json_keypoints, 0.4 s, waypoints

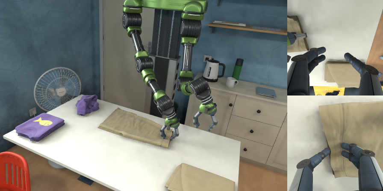R 469 278 19, 1 -8 -100, 11 -99 8, 27, tips 0 -21 145, 12 23 146, -12 23 146. L 496 472 183, 0 0 -100, 9 100 0, 47, tips 0 32 146, 12 -32 147, -12 -32 147. Base. Camera 1528 537 798, -83 -35 -42, -42 90 7
{"right": {"points": [467.5, 288.3, 139.0, 466.0, 301.9, 17.5, 471.1, 255.0, 21.4], "thumb": [0.0, -21.2, 145.4], "index": [11.5, 23.3, 146.2], "middle": [-11.5, 23.2, 146.4]}, "left": {"points": [496.1, 472.2, 302.6, 499.4, 505.8, 182.7, 493.5, 438.7, 182.6], "thumb": [0.0, 32.4, 145.7], "index": [11.5, -31.8, 146.7], "middle": [-11.5, -32.2, 146.8]}, "base": [0.0, 0.0, 0.000]}

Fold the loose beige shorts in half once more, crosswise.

{"right": {"points": [467.3, 279.9, 136.8, 466.5, 287.5, 15.9, 470.2, 253.6, 18.6], "thumb": [0.0, -13.6, 145.5], "index": [11.5, 16.7, 146.9], "middle": [-11.5, 16.4, 147.2]}, "left": {"points": [496.4, 472.3, 302.4, 499.7, 505.8, 182.4, 493.8, 439.0, 182.3], "thumb": [0.0, 32.7, 145.7], "index": [11.5, -31.3, 146.5], "middle": [-11.5, -32.1, 146.9]}, "base": [0.0, -0.2, 0.000]}
